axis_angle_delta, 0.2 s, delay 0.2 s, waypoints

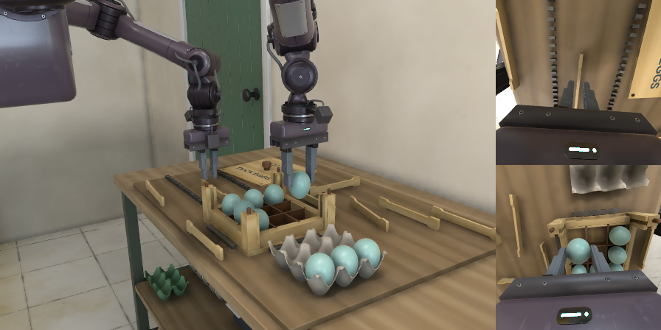R 530 -127 126, 0 0 -100, -100 4 0, 44. L 486 199 64, 0 0 -100, 100 -6 0, 16. Base. Camera -20 -838 416, 50 82 -28, 85 -52 -3

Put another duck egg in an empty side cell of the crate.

right position: 0.8 5.4 -3.2; rotation: 0.74 0.45 0.50 0.2; gripper: 3.6
left position: 0.0 0.0 0.0; rotation: 0.28 0.20 -0.94 0.5
base: 0.0 0.0 0.0
